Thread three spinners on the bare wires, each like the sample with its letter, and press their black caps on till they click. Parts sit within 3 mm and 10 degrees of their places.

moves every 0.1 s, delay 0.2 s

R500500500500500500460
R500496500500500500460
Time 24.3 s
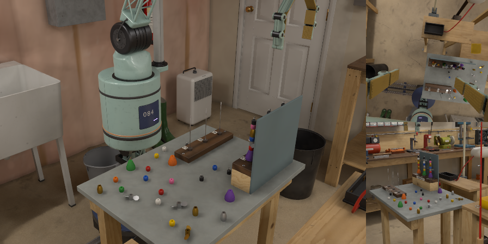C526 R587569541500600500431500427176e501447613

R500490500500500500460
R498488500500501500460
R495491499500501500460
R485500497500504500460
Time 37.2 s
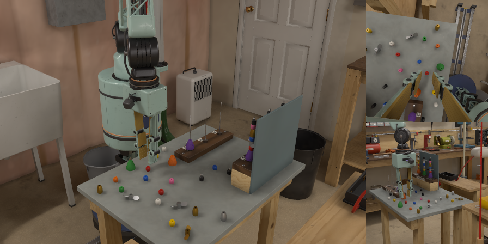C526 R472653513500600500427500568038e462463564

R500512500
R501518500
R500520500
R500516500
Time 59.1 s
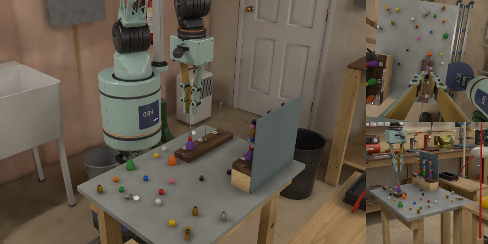C526 R507623538500600500427500569014e475444601

R500510499
R500514500
R500520500
R500525500
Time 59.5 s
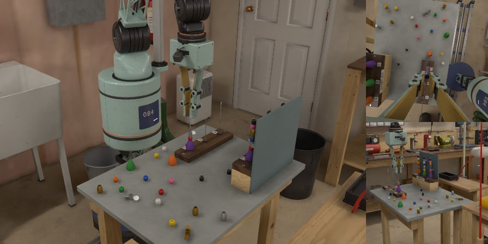C526 R507626538500600500427500569014e476445599

R500524500
R500519500
R500512501
R500508500
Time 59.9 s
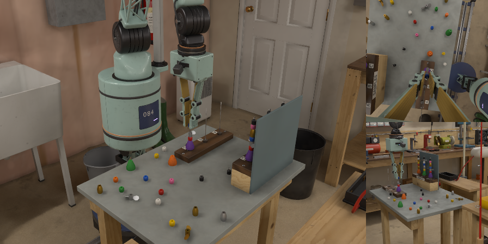C526 R507636538500600501427499569014e480450591

R500503500
hold
hold
R500500500500500500516
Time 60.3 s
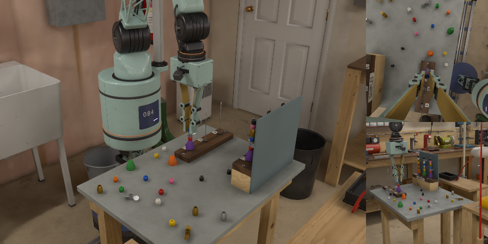C526 R507640538500600500427500569014e481452588

hold
hold
hold
hold
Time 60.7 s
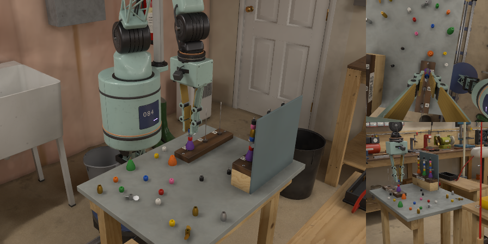C526 R507640538500600500427500569026e481452588

hold
R500493500
R500484500
R500471500
R500460498
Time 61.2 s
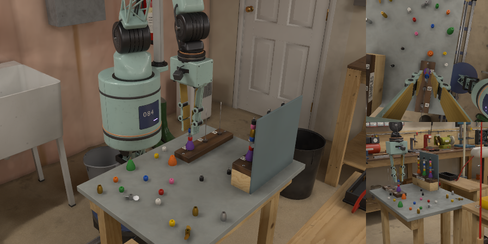C526 R507639538500600500427500569031e481451589

R500454492
R500457484
R502470470
R502483460
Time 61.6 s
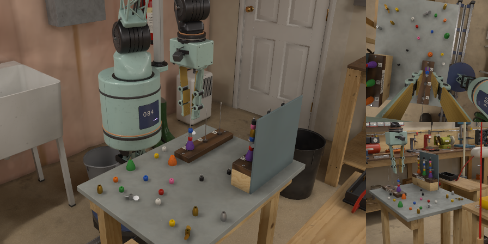C526 R507622537500600499427501569031e474444601

R502500451
R502512448
R503521448
R502526449
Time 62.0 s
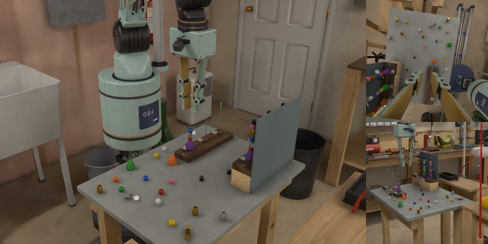C526 R507614521500600501427500569031e473446596

R501528451
R502530452
R502532453
R502534454
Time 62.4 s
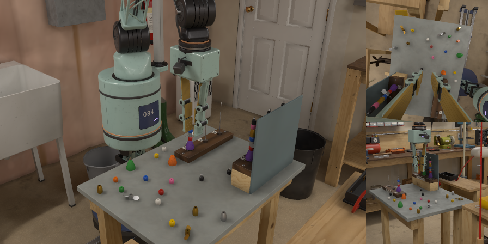C526 R508623499500600503427498568031e477457576

R501534455
R501533455
R502533458
R502531461
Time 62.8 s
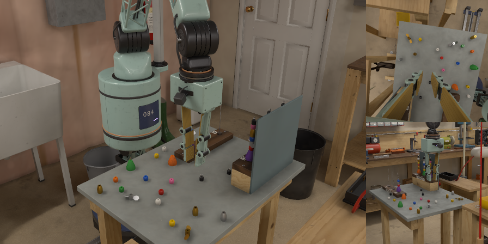C526 R509637479500600503427498569031e480472558

R501525467
R500520474
R500513483
R501508489
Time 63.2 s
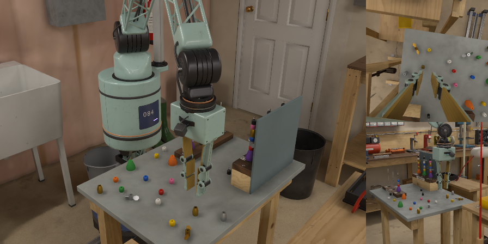C526 R509649462500600503427498569031e482487544

hold
R500502499
hold
hold
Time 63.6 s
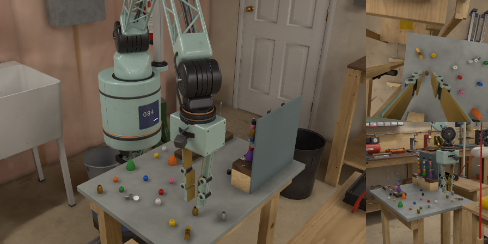C526 R509653457500600501427499569031e482491541

R501506500
R501512500
R500519500
R500520500
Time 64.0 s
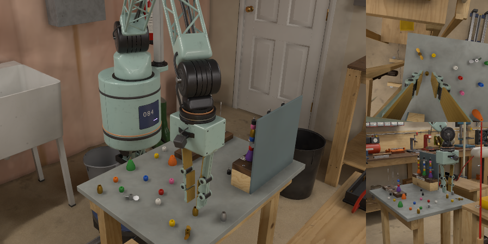C526 R509654457500600500427500569031e482491541

R500517500
R500511500
hold
hold
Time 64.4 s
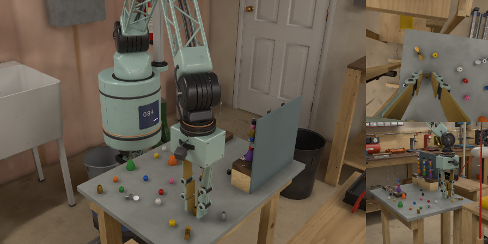C526 R510662457500600501427500569031e483496538

R500500500
hold
R500500500500500500482
hold
hold
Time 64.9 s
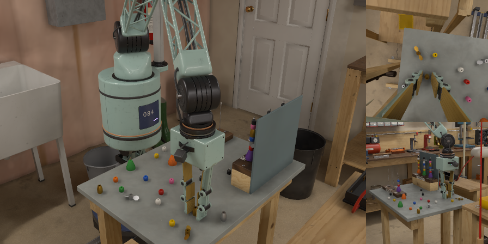C526 R510663457500600500427500569031e484496537

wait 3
R500500500500500500495
hold
hold
R500494500
R500487502
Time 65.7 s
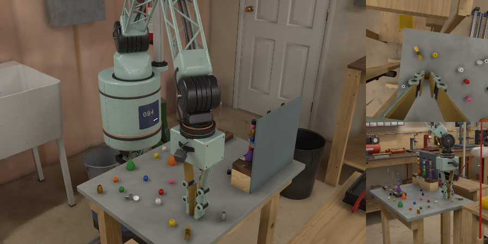C526 R510663457500600500427500569016e484496537

R500479511
R499474522
R498470533
R498471539
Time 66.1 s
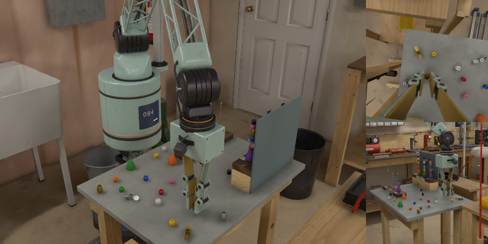C526 R510658459500600500427500569016e483492540

R498474543
R498475544
R498476546
R499478546
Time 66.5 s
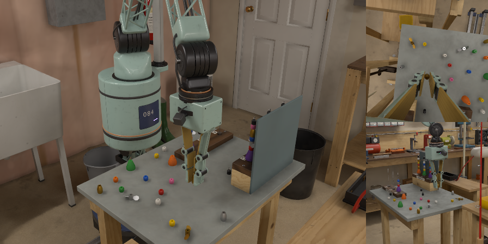C526 R509646475501600498427502569016e481476554

R498479546
R498480547
R498481547
R498482547
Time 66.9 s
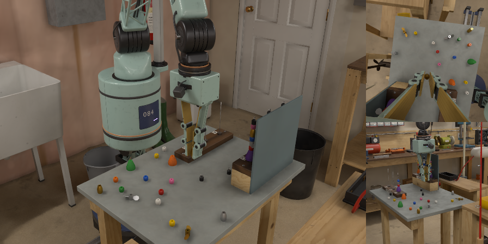C526 R508636495500600498427502569016e479463570

R498482548
R499483547
R498487543
R498490539
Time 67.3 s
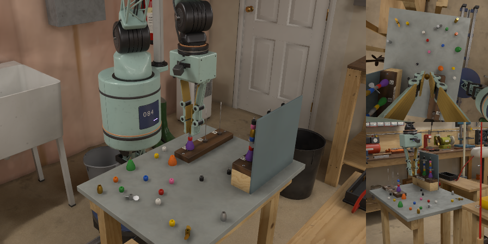C526 R508627516500600498427502569016e477451586

R499493532
R499495525
R499499517
R500501510
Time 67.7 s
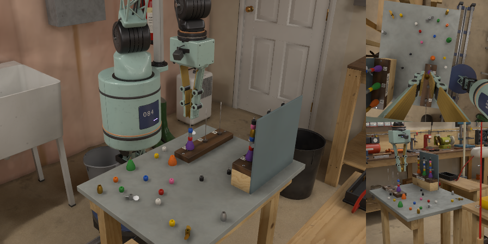C526 R507622533500600498427501569016e475445599

R500501504
R500500501
hold
hold
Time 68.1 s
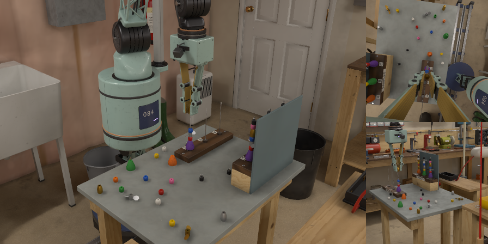C526 R507622538500600500427500569016e474443602

R500503500
R500505500
R500506500
R500507500
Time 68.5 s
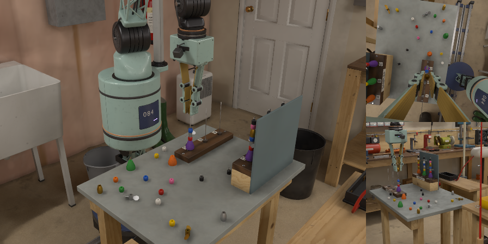C526 R507622538500600500427500569016e475444601

R500512499
R500518500
R500521500
R500521500
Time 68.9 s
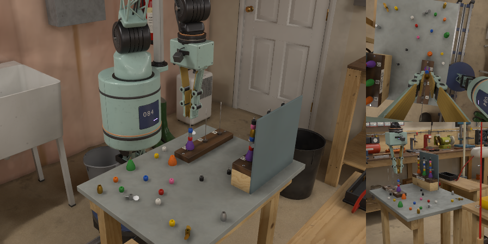C526 R507626538500600500427500569016e476445599

R500516501
R500509500
R500503500
hold
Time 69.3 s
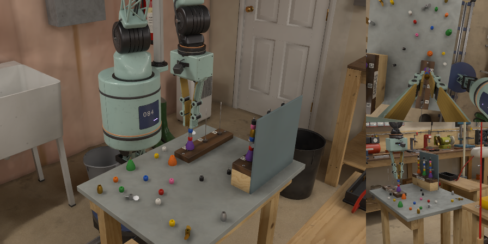C526 R507635538500600501427499569016e479449592

hold
hold
R500500500500500500513
hold
hold
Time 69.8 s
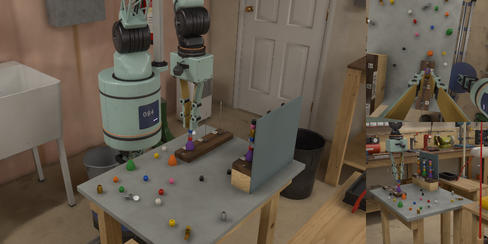C526 R507636538500600500427500569016e480450591

hold
hold
hold
hold
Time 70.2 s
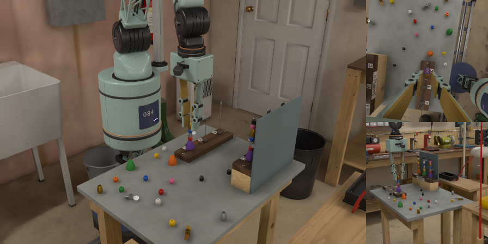C526 R507636538500600500427500569029e480450591

hold
R500493500
R500485500
R499473498
R498466494
R495470486
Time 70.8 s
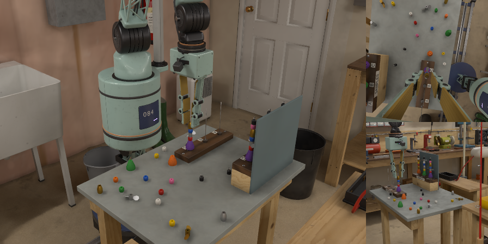C526 R507631538500600500427500569029e478448594

R493480477
R489497465
R485511458
R485524456
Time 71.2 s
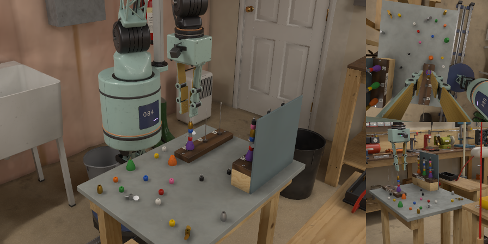C526 R505620531500600500427500568029e473444600

R486530458
R487535460
R488538463
R489538469
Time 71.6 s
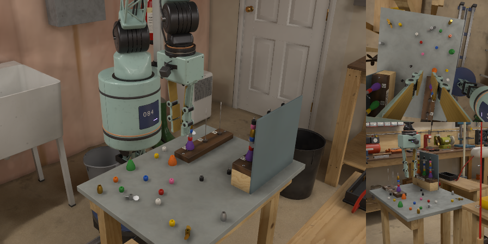C526 R498631512501600502427499569029e472453583

R490536473
R492531479
R494525484
R496517490
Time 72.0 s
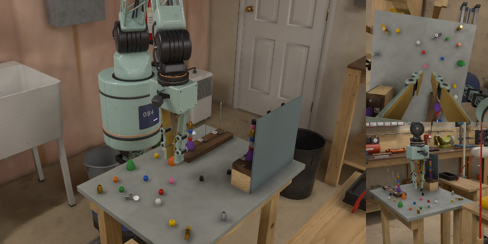C526 R493647499500600502427499569029e473465565

R498511495
R500504498
R500501499
hold
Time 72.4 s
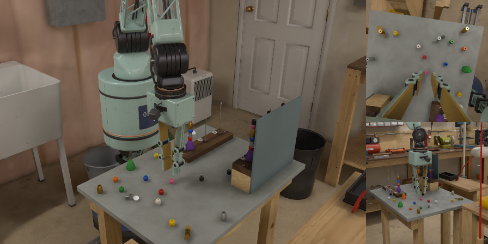C526 R492653495500600501427499569029e473471558

hold
R500506500
R500513500
R500519500
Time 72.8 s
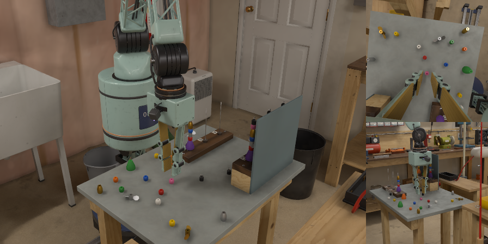C526 R492653495500600500427500569029e473471558

R500520500
R500516500
R500511500
hold
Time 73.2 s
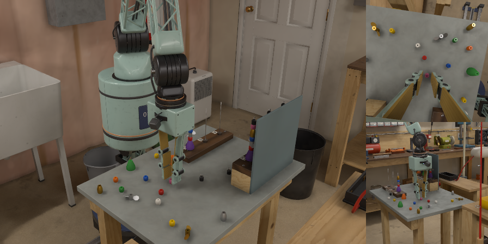C526 R492661495500600501427500569029e475475554

hold
R500500501
hold
R500500500
